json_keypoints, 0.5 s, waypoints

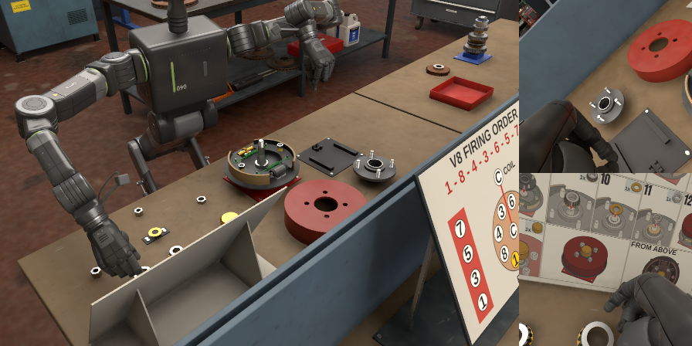R 635 -426 858, 5 38 -93, 99 -13 0, 40, tips 15 9 124, 15 84 125, 6 43 74, -9 40 66, -22 39 59. L 419 261 1041, 0 -1 -100, -100 -1 0, 0, tips 15 -37 123, 19 -49 125, 6 -44 68, -10 -41 61, -21 -40 55. Base. Camera 1410 -585 1639, -69 44 -58, 55 83 -3
{"right": {"points": [629.1, -471.1, 969.1, 605.3, -422.0, 858.1, 664.4, -430.0, 858.0], "thumb": [14.9, 9.2, 124.4], "index": [15.3, 84.2, 125.5], "middle": [6.3, 43.3, 74.2], "ring": [-9.5, 39.8, 65.8], "little": [-21.6, 38.7, 59.3]}, "left": {"points": [418.4, 261.4, 1161.1, 408.8, 260.7, 1041.1, 428.8, 261.0, 1041.1], "thumb": [14.6, -37.4, 123.1], "index": [18.7, -48.6, 124.8], "middle": [6.4, -43.6, 68.5], "ring": [-9.7, -40.8, 60.9], "little": [-21.3, -40.2, 55.0]}, "base": [0.0, 0.0, 0.000]}

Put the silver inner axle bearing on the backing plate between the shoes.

{"right": {"points": [629.2, -470.2, 946.7, 606.6, -422.3, 835.2, 664.3, -430.1, 835.3], "thumb": [14.8, 10.8, 124.4], "index": [15.3, 82.6, 125.5], "middle": [6.3, 43.5, 74.1], "ring": [-9.5, 39.9, 65.4], "little": [-21.5, 38.8, 59.4]}, "left": {"points": [418.7, 261.3, 1161.0, 409.0, 260.6, 1041.0, 429.0, 260.8, 1041.0], "thumb": [14.6, -40.7, 121.8], "index": [18.3, -50.4, 124.9], "middle": [6.4, -43.7, 68.4], "ring": [-9.9, -40.8, 61.3], "little": [-21.1, -40.3, 54.9]}}
